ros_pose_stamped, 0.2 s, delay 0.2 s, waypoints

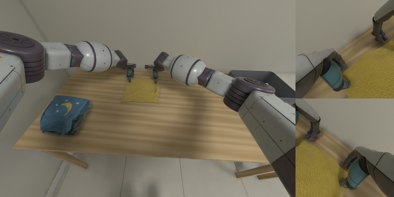R 941 -66 807, -4 0 -100, 100 2 -4, 44, tips 21 26 153, 30 90 154, 6 91 154. L 961 143 805, -5 0 -100, -99 14 5, 44, tips 22 -26 153, 30 -90 154, 6 -90 154. Base. Head 0 49. Camera 212 0 1396, 66 0 -75, 0 -100 0
right_pose: {position: {x: 0.9412, y: -0.0661, z: 0.8071}, orientation: {x: -0.701, y: -0.713, z: 0.012, w: 0.016}}
right_gripper: {position: 0.0443}
right_thumb: {thumb_x: 0.0210, thumb_y: 0.0256, thumb_z: 0.1531}
right_index: {index_x: 0.0295, index_y: 0.0899, index_z: 0.1543}
right_middle: {middle_x: 0.0060, middle_y: 0.0907, middle_z: 0.1543}
left_pose: {position: {x: 0.9613, y: 0.1432, z: 0.8049}, orientation: {x: 0.655, y: -0.755, z: -0.017, w: 0.019}}
left_gripper: {position: 0.0439}
left_thumb: {thumb_x: 0.0215, thumb_y: -0.0259, thumb_z: 0.1531}
left_index: {index_x: 0.0295, index_y: -0.0904, index_z: 0.1543}
left_middle: {middle_x: 0.0059, middle_y: -0.0900, middle_z: 0.1542}
base: {forward: 0.0000, left: 0.0000, turn_left: 0.000}
head: {pan: -0.001, tilt: 0.851}

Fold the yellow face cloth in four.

right_pose: {position: {x: 0.9420, y: -0.0652, z: 0.8013}, orientation: {x: -0.701, y: -0.713, z: 0.010, w: 0.014}}
right_thumb: {thumb_x: 0.0212, thumb_y: 0.0255, thumb_z: 0.1531}
left_pose: {position: {x: 0.9614, y: 0.1426, z: 0.7996}, orientation: {x: 0.655, y: -0.755, z: -0.016, w: 0.018}}
left_gripper: {position: 0.0432}
left_thumb: {thumb_x: 0.0217, thumb_y: -0.0263, thumb_z: 0.1531}
left_middle: {middle_x: 0.0060, middle_y: -0.0901, middle_z: 0.1542}
base: {forward: -0.0001, left: 0.0002, turn_left: 0.000}
head: {pan: -0.010, tilt: 0.850}
